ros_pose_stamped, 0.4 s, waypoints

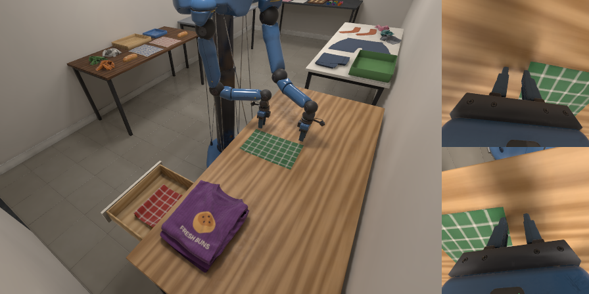R 338 38 834, 3 -5 -100, -50 86 -6, 35. L 581 179 834, 2 -4 -100, 50 -86 5, 30. Base. Camera 1310 -771 1798, -65 33 -68, 48 88 -4
right_pose: {position: {x: 0.3377, y: 0.0382, z: 0.8343}, orientation: {x: -0.260, y: 0.965, z: -0.027, w: 0.008}}
right_gripper: {position: 0.0355}
left_pose: {position: {x: 0.5807, y: 0.1785, z: 0.8344}, orientation: {x: 0.966, y: 0.259, z: 0.005, w: 0.024}}
left_gripper: {position: 0.0298}
base: {forward: 0.0000, left: 0.0000, turn_left: 0.000}

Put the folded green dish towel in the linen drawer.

right_pose: {position: {x: 0.3689, y: 0.0054, z: 0.8732}, orientation: {x: -0.358, y: 0.934, z: -0.001, w: -0.001}}
right_gripper: {position: 0.0428}
left_pose: {position: {x: 0.5687, y: 0.1782, z: 0.8735}, orientation: {x: 0.933, y: 0.359, z: -0.002, w: 0.001}}
left_gripper: {position: 0.0378}
